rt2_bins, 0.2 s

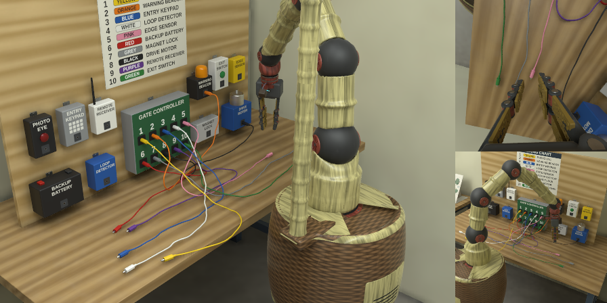R 556 -229 917, 7 -9 -99, 83 55 0, 29. Base. Camera -887 1088 1733, 71 -55 -43, -61 -79 0

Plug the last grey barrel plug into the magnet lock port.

0 130 92 121 128 127 100 170 128 128 128
